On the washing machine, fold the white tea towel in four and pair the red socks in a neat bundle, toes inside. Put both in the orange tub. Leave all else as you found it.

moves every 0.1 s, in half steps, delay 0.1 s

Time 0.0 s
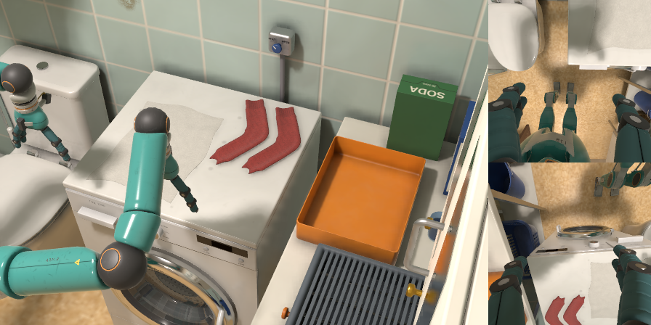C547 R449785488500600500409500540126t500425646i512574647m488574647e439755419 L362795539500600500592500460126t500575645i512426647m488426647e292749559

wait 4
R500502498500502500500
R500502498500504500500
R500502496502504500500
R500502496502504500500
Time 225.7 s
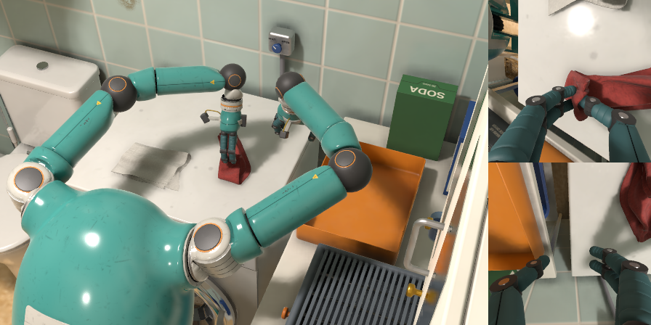C547 R531803559511595529407500537060t500461646i512538647m488538646e552748473 L484822554493591460515541590000t500518643i512502645m488503644e418764554

L503514516m500519488
hold
hold
hold
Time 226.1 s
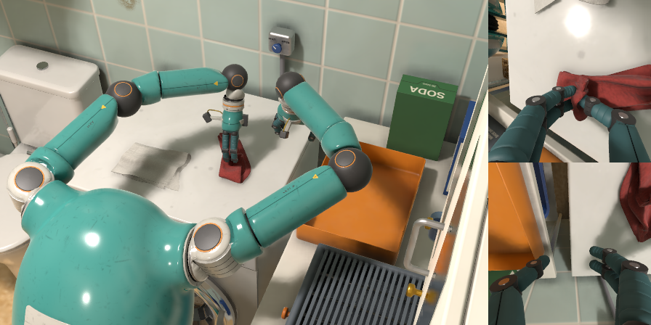C547 R531803559511595529407500537060t500461646i512538647m488538646e552748473 L485824556493591460515541590000t500518643i512502645m488503644e419765553

Rt500505500i500495500m500495500 Lt500478490i500516490m500515491
Lt500491497i500498498m500497498
Rt500505500i500495500m500495500 Lt500506502i500478502m500478502
Rt500505500i500495500m500495500 Lt500513503i500473502m500473502
Rt500501500i500499500m500499500 Lt500516503i500471501m500471502
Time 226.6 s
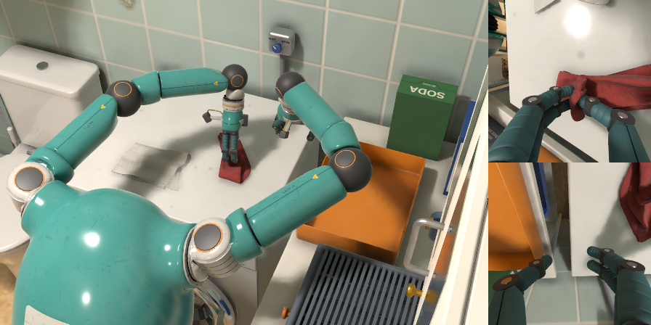C547 R531803559511595529407500537050t500466646i512533647m488533646e552748473 L485824556493592460515540590011t500519644i512491646m488491645e419765554

Rt500508498i500493498m500494499 Lt500509501i500484500m500484501
Rt500502500i500497500m500497500 Lt500502500i500493500m500493500
Rt500507499i500494499m500495499 Li500499500m500499500
R500502502t500499501i500501501m500500501 L500490506
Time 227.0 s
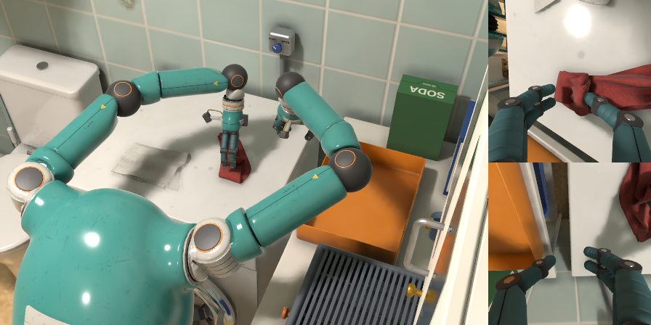C547 R531803559511595529407500537040t500471645i512528646m488529646e552748473 L485824556493592460515540590043t500531646i512471646m488471647e419765554

R500504506i500501500 L503470514
R497506510 L497456518
R493506511 L487452519
R487506511498508502500 L473456516504502498500
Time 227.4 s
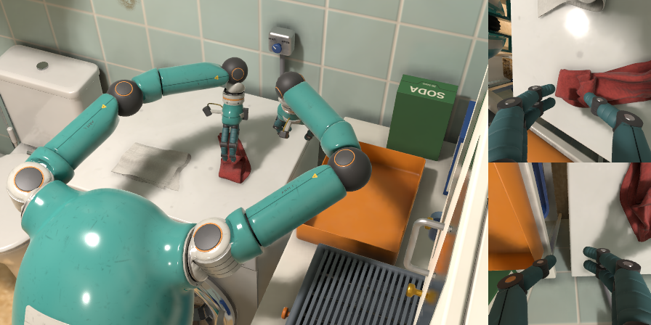C547 R531804560511595529407500537041t500471646i512528646m488529647e552748475 L484818559493592460515540590043t500530646i512470646m488471647e419762552

R479504514494520504500 L460468505512506497500
R467506520489530509500 L442474498518508495500
R456510527487536511500e462494563 L419474496522510494500
R448512532487538511500e457494565 L405474495524512494500
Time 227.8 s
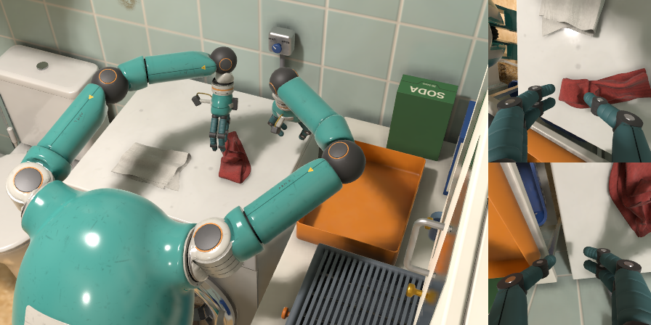C547 R526805563511597523413498549041t500470646i512529646m488529647e549748481 L476811560494594468519533593043t500530646i512470646m488471647e408755557

R442512534485542513500 L393470494526514492500
R440516536483546515500 L383468492528516492500
R440518536483548515500 L379470495528516494500
R440518536485546513500 L380472501526516494500e368466483
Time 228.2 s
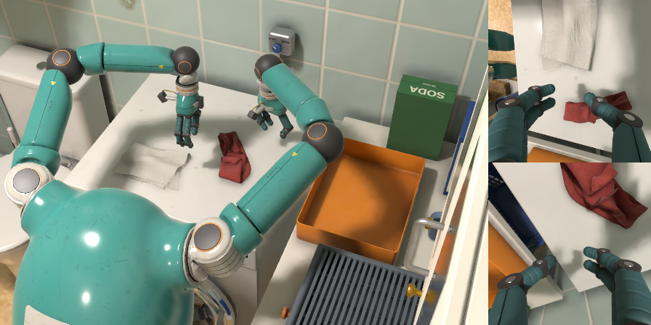C547 R514808570506599509432498573041t500470646i512529646m488529647e538748495 L454805560498599487530513595043t500530646i512470646m488471647e381743561

R442520534491538509500 L378478509516520497500e372480477
R444520532496528502500 L379484519506524500500
R444522530500524500500 L378490529502524502500
R446522530502522500500e454506533 L380494533500524502500
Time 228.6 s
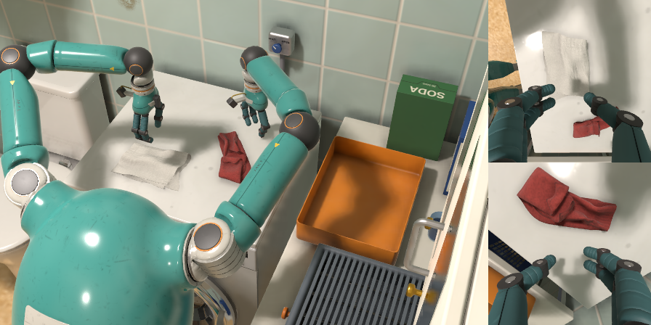C547 R500813578501600500458501591041t500470646i512529646m488529647e524753509 L425800563501600501545499589043t500530646i512470646m488471647e347741555

R448522528502520500500 L382494534500524502500
R450520526500520500500 L382494536500524502500
R454522523500518502500 L392496534500524502500
R460520523500516502500 L404496529500522502500
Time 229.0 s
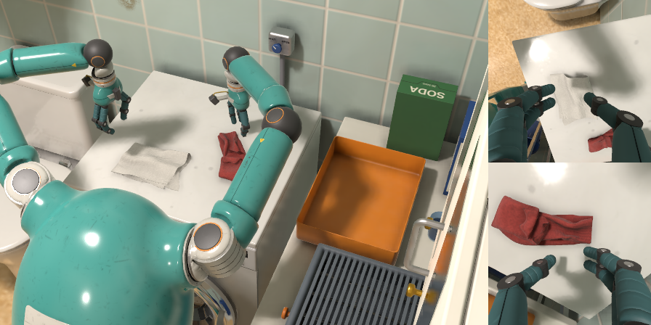C547 R489817584500600499472501596041t500470646i512529646m488529647e515756515 L399799570501600501560499580043t500530646i512470646m488471647e326746546

R471514518502512500500 L427496521500516500500
R481508511502508500500 L451498516500510500500
R490504505 L476500508
R498502500500502500500 L494500502500502502500
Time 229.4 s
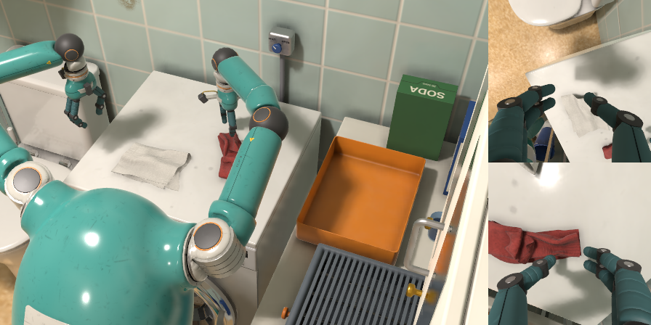C547 R483820587500600500480500598041t500470646i512529646m488529647e511757517 L386798574501600500568499573043t500530646i512470646m488471647e319749540

R500500500 L500500500
R500500500
R498502500500498500500
R498520498500496500500
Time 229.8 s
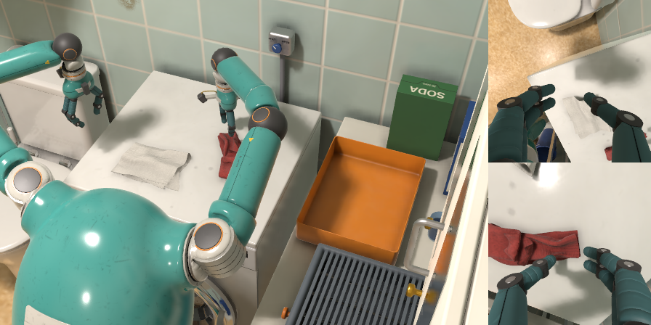C547 R483820587500600500481500598041t500470646i512529646m488529647e510758518 L385798574500600501569499572043t500530646i512470646m488471647e319749540

R498538498500492500500
R498542498500492500500
R498536498e502512502
R498532498500498500500e498506502
